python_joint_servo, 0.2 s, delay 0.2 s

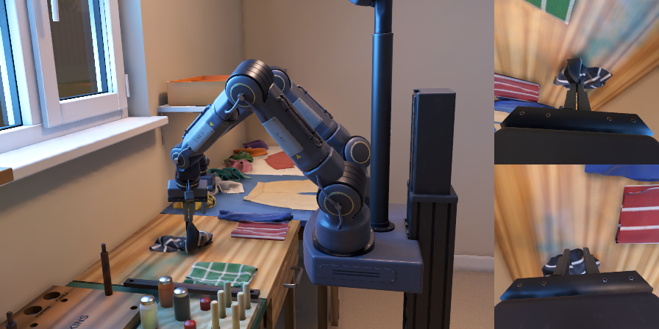R joints -35 54 -30 81 5 54 -84, 541 -73 850, 1 0 -100, -100 -9 -1, 25. L joints -4 36 8 99 -12 36 -55, 514 82 883, 17 -33 -93, 95 32 6, 2. Torso joints 466. Base. Camera -9 1355 1353, 25 -94 -23, -97 -25 -4
right.servo_j([-0.606, 0.950, -0.526, 1.408, 0.093, 0.936, -1.460])
right.gripper.move(0.025)
left.servo_j([-0.065, 0.629, 0.137, 1.730, -0.204, 0.625, -0.962])
left.gripper.move(0.002)
torso.move(0.466)
base.move(0.000, 0.000, 0.000)

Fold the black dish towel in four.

right.servo_j([-0.540, 1.070, -0.435, 1.289, 0.055, 0.933, -1.618])
left.gripper.move(0.005)
